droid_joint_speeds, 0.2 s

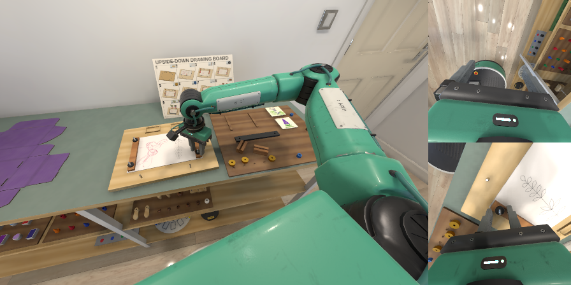R joints 98 37 -99 115 -86 84 130, 504 -119 52, 0 0 -100, 80 60 0, 34. L joints 98 130 -93 128 -92 95 -103, 200 603 44, 0 -1 -100, 98 -19 0, 110. Torso joints 495. Base. Head -23 46. Camera 127 -30 487, 64 -28 -72, -39 -92 0

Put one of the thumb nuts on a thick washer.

[0.14, 0.17, 0.12, 0.13, 0.18, 0.16, -0.39, 0.60, 0.00, 0.00, 0.01, 0.01, 0.00, 0.00, 0.00, 0.00, 0.000, 0.000, 0.000, 0.00, 0.00, 0.00]
